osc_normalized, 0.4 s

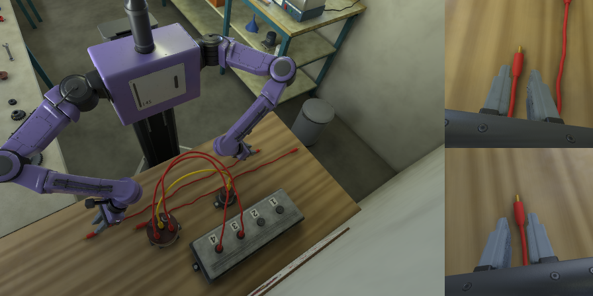R 376 -396 56, -1 -71 -71, -100 1 0, 24. L 387 272 56, 1 70 -71, 100 -2 0, 24. Base. Camera 775 -194 988, -42 33 -85, 53 85 7

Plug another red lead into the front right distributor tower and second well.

[0.003, -0.147, -0.161, -0.002, 0.004, -0.013, 0.49, 0.001, 0.156, -0.160, 0.000, 0.007, 0.000, 0.49, 0.000, 0.000, 0.000]
